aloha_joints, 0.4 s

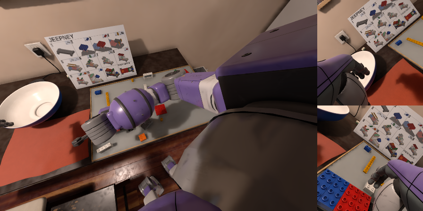R joints 68 19 -84 114 11 -105 100, 404 11 92, 1 2 -100, 96 -30 1, 76, tips 15 1 124, 23 92 125, 6 92 125, -10 40 66. L joints 99 74 -84 102 86 -46 -2, 515 309 222, 0 0 -100, -87 50 0, 96, tips 15 12 123, 21 -106 124, 4 -106 125, -13 -107 122. Torso joints 461. Base. Head -41 61. Camera 122 -43 580, 37 -32 -87, -66 -75 0
[1.722, 1.288, -1.473, 1.782, 1.499, -0.811, -0.038, 1.00, 0.015, 0.012, 0.123, 0.021, -0.106, 0.124, 0.004, -0.106, 0.125, -0.013, -0.107, 0.122, 1.196, 0.324, -1.471, 1.985, 0.190, -1.840, 1.747, 0.79, 0.015, 0.001, 0.124, 0.023, 0.092, 0.125, 0.006, 0.092, 0.125, -0.010, 0.040, 0.066, 0.461, 0.000, 0.000, 0.000, -0.716, 1.065]

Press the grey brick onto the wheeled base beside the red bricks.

[1.719, 1.287, -1.475, 1.780, 1.499, -0.808, -0.039, 1.00, 0.015, 0.012, 0.123, 0.021, -0.106, 0.124, 0.004, -0.106, 0.125, -0.013, -0.107, 0.122, 1.194, 0.596, -1.570, 2.249, 0.159, -1.700, 1.669, 0.51, 0.015, 0.016, 0.124, 0.023, 0.079, 0.125, 0.007, 0.081, 0.125, -0.010, 0.040, 0.066, 0.462, 0.000, 0.000, 0.000, -0.716, 1.064]
